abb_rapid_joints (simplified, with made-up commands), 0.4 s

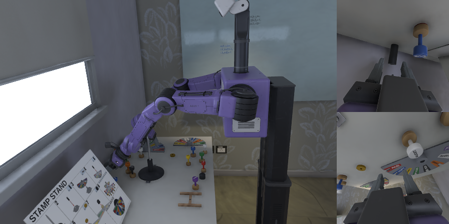R joints 81 19 70 66 -61 -117 18, 536 -213 77, -17 -50 -85, 95 -32 0, 53. L joints 96 -11 15 59 -102 -39 -47, 717 120 78, 74 21 -64, -28 96 0, 49. Torso joints 833. Base. Camera 185 1148 730, 17 -94 -31, -99 -15 -7
T_ROB_R: MoveAbsJ [80.8,19.5,69.8,66.4,-61.5,-116.5,18.1], v10, fine, tool0;
T_ROB_R: g_MoveTo 53.5;
T_ROB_L: MoveAbsJ [96.3,-11.3,14.6,58.6,-101.6,-38.6,-46.6], v10, fine, tool0;
T_ROB_L: g_MoveTo 49.2;
Set_torso [833.2];
Set_base [0.0,0.0,0.0];

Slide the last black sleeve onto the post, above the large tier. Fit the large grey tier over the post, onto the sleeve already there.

T_ROB_R: MoveAbsJ [80.6,35.1,70.3,89.3,-99.4,-96.3,-29.5], v300, fine, tool0;
T_ROB_L: MoveAbsJ [96.3,-11.4,14.6,58.7,-101.6,-38.6,-46.6], v10, fine, tool0;
Set_base [0.1,0.0,0.0];
